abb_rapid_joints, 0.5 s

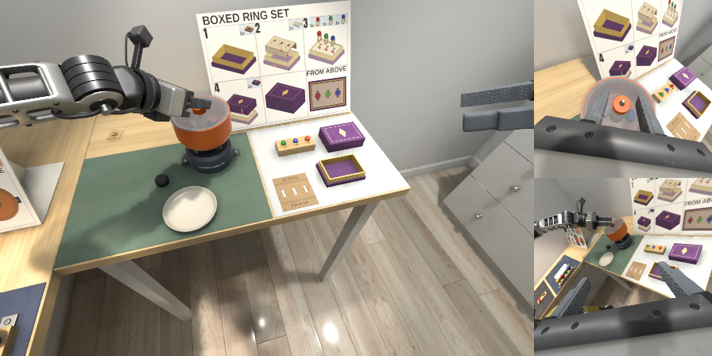R joints 13 44 25 118 -76 93 -15, 388 -266 291, 38 80 -46, 80 -54 -28, 110. L joints 84 55 -96 107 -131 33 43, 572 157 179, 70 -41 -58, -50 -86 0, 44. Torso joints 469. Base. Camera 116 1 484, 62 1 -78, 1 -100 0
T_ROB_R: MoveAbsJ [13.2,44.5,25.2,118.4,-76.3,93.3,-14.8], vmax, fine, tool0;
T_ROB_R: g_MoveTo 110.0;
T_ROB_L: MoveAbsJ [83.8,55.0,-95.6,106.5,-130.6,33.1,42.9], vmax, fine, tool0;
T_ROB_L: g_MoveTo 43.9;
Set_torso [469.4];
Set_base [0.0,0.0,0.0];

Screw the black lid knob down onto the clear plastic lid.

T_ROB_R: MoveAbsJ [13.3,44.5,25.1,118.3,-76.2,93.3,-14.8], vmax, fine, tool0;
T_ROB_L: MoveAbsJ [96.0,58.5,-96.5,109.9,-108.8,54.9,36.2], vmax, fine, tool0;
Set_base [-0.1,0.1,0.0];
